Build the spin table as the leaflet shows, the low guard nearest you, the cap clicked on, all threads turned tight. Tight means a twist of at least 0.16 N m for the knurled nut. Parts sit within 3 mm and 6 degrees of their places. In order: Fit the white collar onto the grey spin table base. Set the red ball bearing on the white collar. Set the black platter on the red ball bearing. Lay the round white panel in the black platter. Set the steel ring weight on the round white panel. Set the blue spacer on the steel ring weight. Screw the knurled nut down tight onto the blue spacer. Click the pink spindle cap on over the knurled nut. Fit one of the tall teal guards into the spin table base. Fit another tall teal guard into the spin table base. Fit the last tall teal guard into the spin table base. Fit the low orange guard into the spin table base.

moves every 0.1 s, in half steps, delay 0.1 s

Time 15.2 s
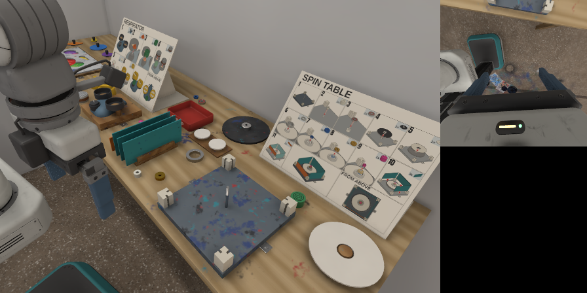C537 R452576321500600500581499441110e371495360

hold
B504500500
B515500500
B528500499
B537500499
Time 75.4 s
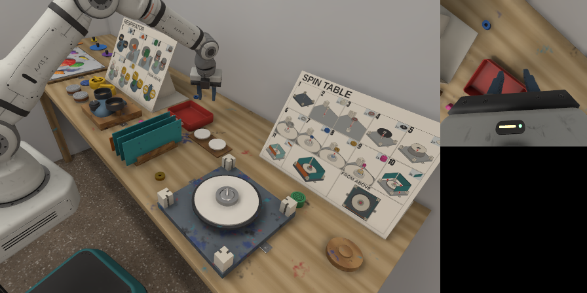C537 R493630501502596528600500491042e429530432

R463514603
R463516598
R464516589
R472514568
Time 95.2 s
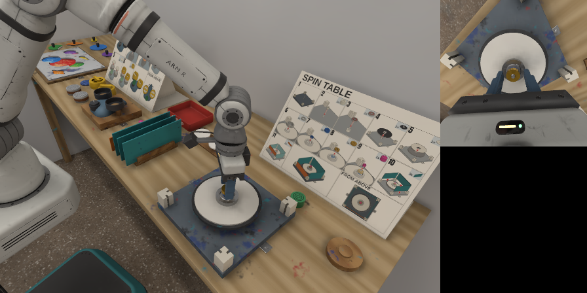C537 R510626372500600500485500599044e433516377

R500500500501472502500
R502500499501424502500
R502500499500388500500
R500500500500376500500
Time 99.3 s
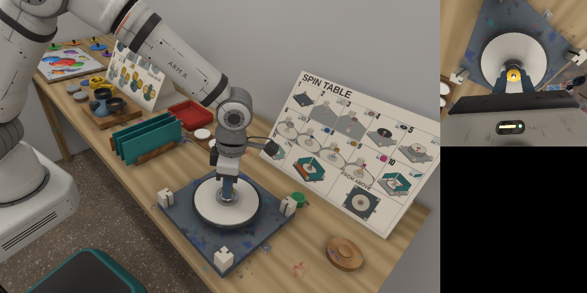C537 R510626372500600500472500404029e433516377

R498500501498626501500
R498500501498626501500
R498500501498628501500
R498500501498628501500
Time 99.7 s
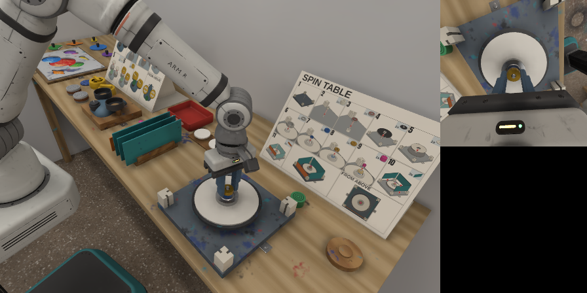C537 R510626372500600500404500473029e433516377

R498500501498626501500
R498500501498626501500
R498500501500626500500
R498500501500626500500
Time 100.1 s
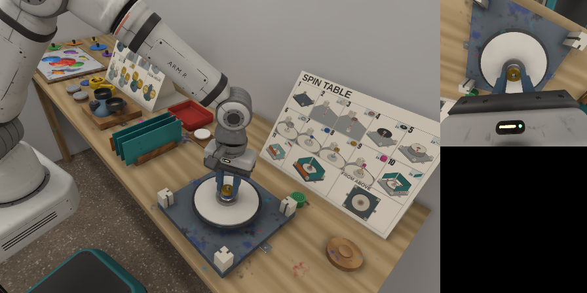C537 R510626372500600500419500558029e433516377

R498500501500626500500
R498500501498600501500
R498500501498554501500
hold
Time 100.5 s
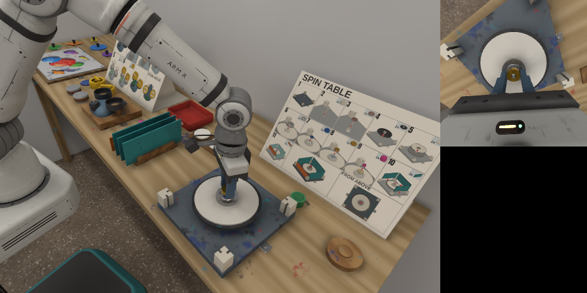C537 R510626372500600500482500598029e433516377

hold
hold
R498500501500498500515
hold
hold
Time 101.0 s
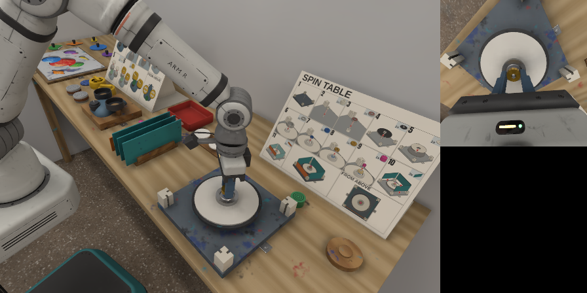C537 R510626372500600500485500599031e433516377

hold
hold
hold
R500498500500474500500
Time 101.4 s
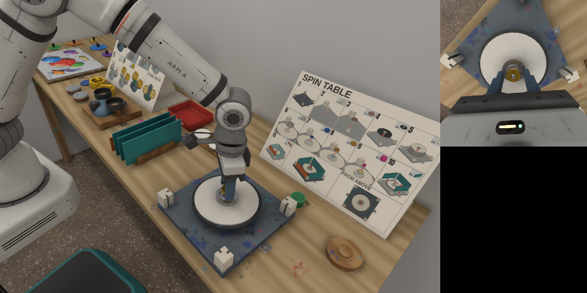C537 R510626372500600500484500599044e433516377

R500500500500426500500
R500500500500388500500
R500500500500376500500
R500500500501374502500
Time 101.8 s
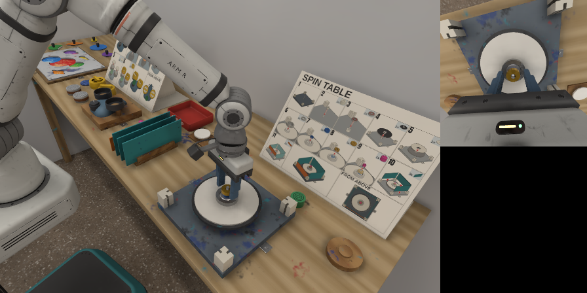C537 R510626372500600500435500576044e433516377

R500500500501374502500
R500500500503374501500
R500498500502374499500
R500498500502372499500
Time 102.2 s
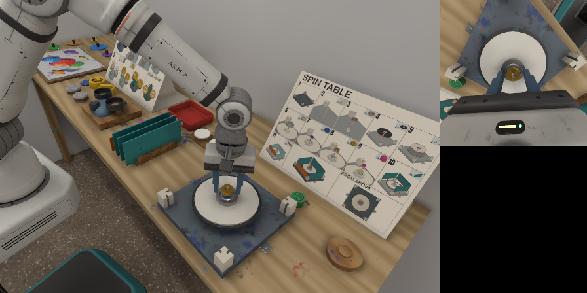C537 R510626372500600500401500485044e433516377

R500500500500372500500
R500500500501374502500
R500500500501374502500
R500500500500374500500
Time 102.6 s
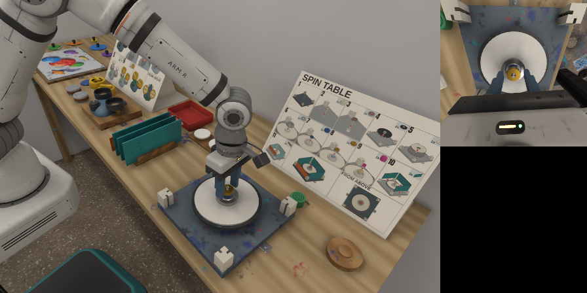C537 R510626372500600500441500419044e433516377

R500500500502374499500
R500500500502374499500
R499500498500374500500
R500500500500374500500
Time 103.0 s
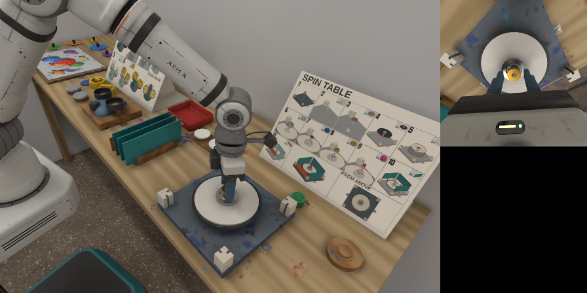C537 R510626372500600500526500403044e433516377

R500498500501374502500
R500500500501374502500
R500500500500372500500
R500500500502372499500
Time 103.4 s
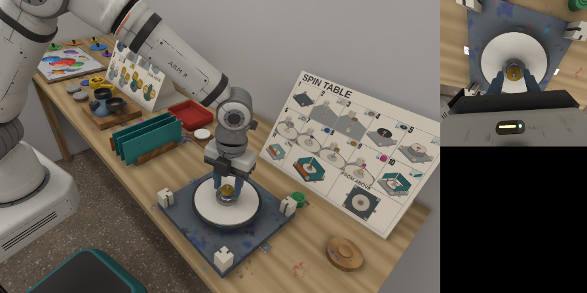C537 R510627372499600500596501471044e433516377

R500498500502374499500
R500500500500402500460
R500500500500448500460
R500500500500484500460
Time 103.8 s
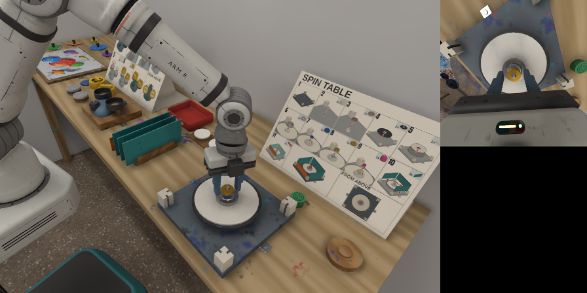C537 R510626372500600500593500537034e433516377

R499500498500498500466
hold
hold
R499500498500528500500
R499500498500576500500
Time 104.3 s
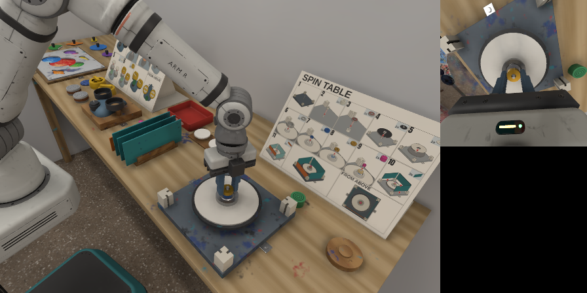C537 R510626372500600500593500537028e433516377

R499500498500612500500
R497500499498626501500
R497500499498630501500
R497500499498630501500
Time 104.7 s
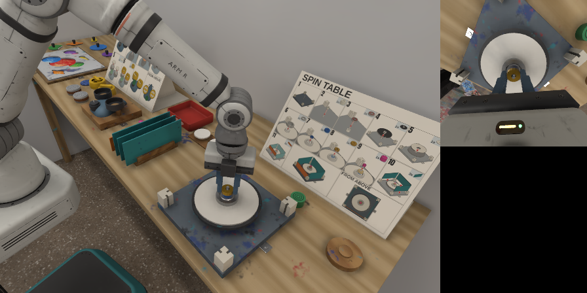C537 R510626372500600500596500473028e433516377

R497500499498628501500
R497500499498628501500
R497500499498628501500
R496500500498630501500
